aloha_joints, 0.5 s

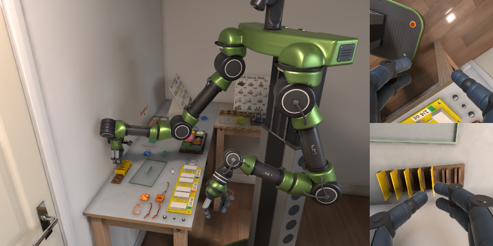R joints 9 32 69 -40 -112 -82, 615 -376 97, 0 0 -100, 49 87 0, 8, tips 0 -13 145, 12 12 147, -12 12 147. L joints -33 -30 139 -29 -81 -135, 303 140 97, 0 0 -100, 97 25 0, 52, tips 0 35 145, 12 -34 147, -12 -34 147. Torso joints 697. Base. Camera 700 914 893, -30 -86 -42, -94 33 -1
[-0.575, -0.523, 2.426, -0.502, -1.407, -2.358, 0.42, 0.000, 0.035, 0.145, 0.012, -0.034, 0.147, -0.012, -0.034, 0.147, 0.165, 0.566, 1.200, -0.704, -1.948, -1.427, 0.07, 0.000, -0.013, 0.145, 0.012, 0.012, 0.147, -0.012, 0.012, 0.147, 0.697, 0.000, 0.000, 0.000]

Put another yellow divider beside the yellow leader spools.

[-0.574, -0.523, 2.426, -0.501, -1.407, -2.358, 0.42, 0.000, 0.036, 0.145, 0.012, -0.034, 0.147, -0.012, -0.034, 0.147, 0.159, 0.579, 1.183, -0.698, -1.943, -1.415, 0.07, 0.000, -0.013, 0.145, 0.012, 0.011, 0.147, -0.012, 0.013, 0.147, 0.697, 0.000, 0.000, 0.000]
